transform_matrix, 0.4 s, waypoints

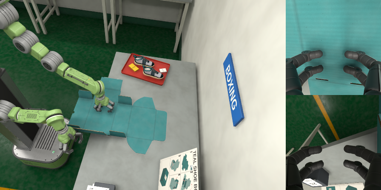R 518 -266 887, 26 -18 -95, 40 91 -6, 44, tips 18 -30 130, 18 29 131, -18 30 131, -18 -30 130. L 614 59 804, 13 0 -99, -99 0 -13, 43, tips 18 30 131, 18 -30 131, -18 -30 130, -18 31 131. Base. Camera 892 -656 2014, -2 59 -80, 99 13 7
right matrix: -0.876 0.404 0.265 0.518 0.368 0.913 -0.178 -0.266 -0.313 -0.058 -0.948 0.887; gripper: 0.044; thumb: 0.018 -0.030 0.130; index: 0.018 0.029 0.131; middle: -0.018 0.030 0.131; ring: -0.018 -0.030 0.130
left matrix: 0.003 -0.992 0.127 0.614 -1.000 -0.003 0.000 0.059 0.000 -0.127 -0.992 0.804; gripper: 0.043; thumb: 0.018 0.030 0.131; index: 0.018 -0.030 0.131; middle: -0.018 -0.030 0.130; ring: -0.018 0.031 0.131
base: 0.000 0.000 0.000

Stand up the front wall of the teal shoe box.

right matrix: -0.978 0.169 0.120 0.542 0.162 0.985 -0.060 -0.217 -0.128 -0.039 -0.991 0.887; gripper: 0.045; thumb: 0.018 -0.030 0.131; index: 0.018 0.030 0.131; ring: -0.018 -0.030 0.131
left matrix: 0.003 -0.990 0.138 0.611 -1.000 -0.003 0.003 0.061 -0.002 -0.138 -0.990 0.788; gripper: 0.048; thumb: 0.018 0.034 0.135; index: 0.018 -0.030 0.130; ring: -0.018 0.031 0.135
